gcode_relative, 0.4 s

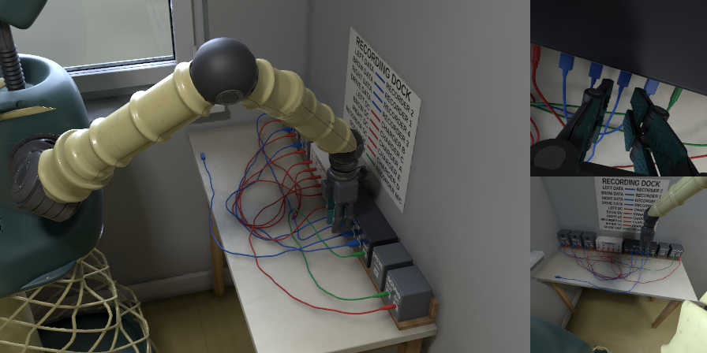R 732 -336 858, 1 0 -100, -13 -99 0, 25. Base. Camera 76 -1418 1904, 31 75 -59, 92 -38 0

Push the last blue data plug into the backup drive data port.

G91 G1 X-25.1 Y64.8 Z24.6 A0.3 B-0.1 C10.9 S24.9
